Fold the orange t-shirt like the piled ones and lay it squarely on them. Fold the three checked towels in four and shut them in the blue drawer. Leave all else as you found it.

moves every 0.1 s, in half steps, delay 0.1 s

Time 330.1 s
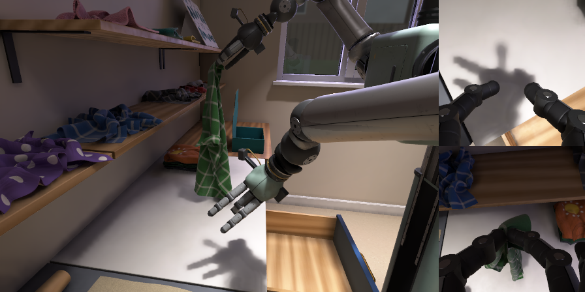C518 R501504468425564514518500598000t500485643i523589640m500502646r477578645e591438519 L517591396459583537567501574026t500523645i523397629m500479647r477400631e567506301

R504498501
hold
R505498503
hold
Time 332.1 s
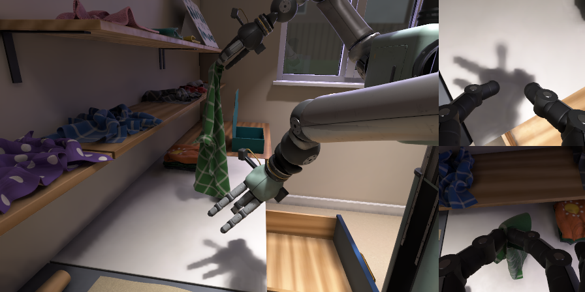C518 R501504468425564514518500598000t500485643i523589640m500502646r477578645e591438519 L517591396459583537567501574026t500523645i523397629m500479647r477400631e567506301

hold
hold
hold
hold
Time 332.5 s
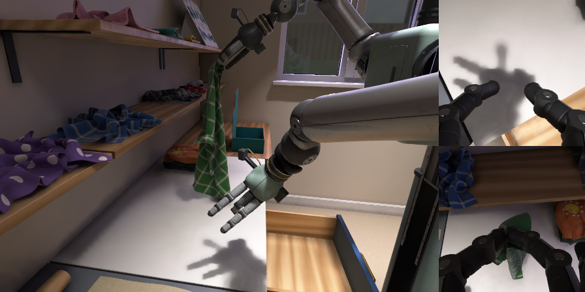C518 R501504468425564514518500598000t500485643i523589640m500502646r477578645e591438519 L517591396459583537567501574026t500523645i523397629m500479647r477400631e567506301

hold
hold
hold
hold
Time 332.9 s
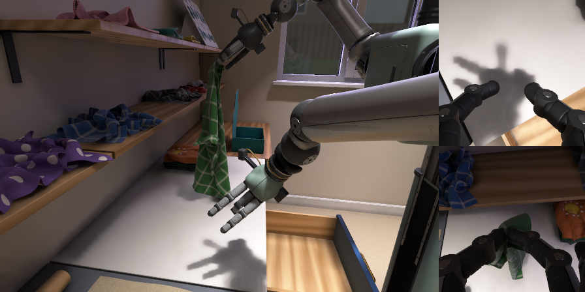C518 R501504468425564514518500598000t500485643i523589640m500502646r477578645e591438519 L517591396459583537567501574026t500523645i523397629m500479647r477400631e567506301

hold
R505504497500496498500 L500498500500498500500
R508512492501490496500 L497498497500496498500
R510520488500484492500 L495498495500492498500
R509526484500480490500 L494498493498490498500
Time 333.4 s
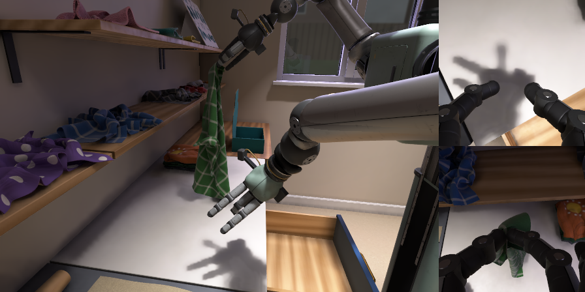C518 R502505467425565511515500599000t500485643i523589640m500502646r477578645e591438520 L516591395459583536566500575026t500523645i523397629m500479647r477400631e567506301

R510532481497476488500 L492498492498488498500
R512536479499474488500 L490496492498488498500
R512538479499478488500 L492498492498490498500
R509538477500482492500e487516505 L492498492498490498500
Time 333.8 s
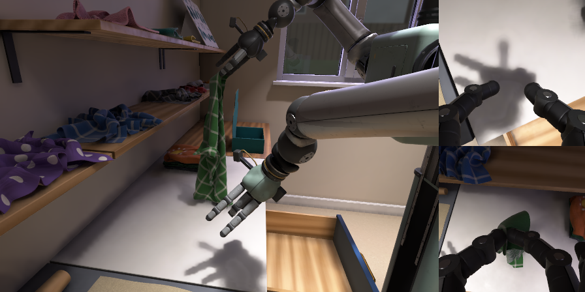C518 R503512463430572499498499600000t500485643i523589640m500502646r477578645e589443525 L514590393457584532560500580026t500523645i523397629m500479647r477400631e565505302

R507538476501484494500 L494498491498492498500
R507538478501486494500 L494498493500494498500
R507538478501488494500 L492498493500494498500
R508540480501488494500 L492498493498494498500
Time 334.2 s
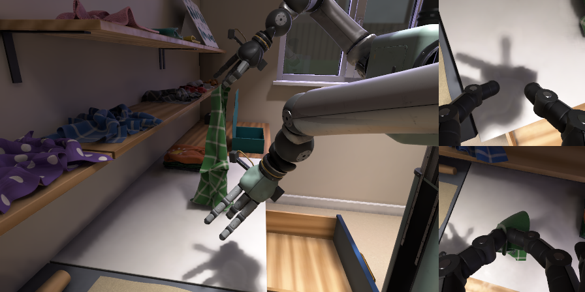C518 R505521457435576491485499599000t500485643i523589640m500501646r477578645e586446526 L512590391456585528555500584026t500523645i523397629m500479647r477400631e564505303

R508540480501486494500 L495498495498494498500
R507540478501486494500m500459464 L495498495500492498500
R505540478501488494500 L495498495500492500500
R505538476501488494500 L493498495498494500500
